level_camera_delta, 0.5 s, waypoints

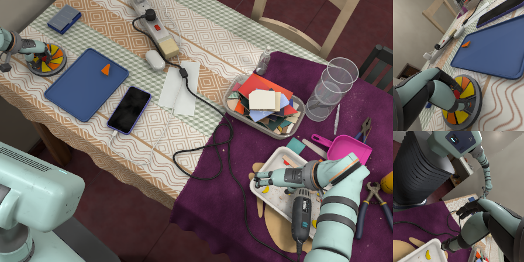R 249 983 333, -9 99 9, -97 -11 21, 61, tips 12 3 105, 18 76 105, 3 76 105. L -398 1127 764, 0 100 0, -86 0 -52, 11, tips 12 -22 105, 13 -56 106, 5 -36 62. Base. Camera 1155, 6 90 44, 100 -7 0

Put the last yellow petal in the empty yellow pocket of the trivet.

R500500500500500500501t500500500i499501500m500500500 L496501497500500500501t500500500i499500499m500500500 B500500500
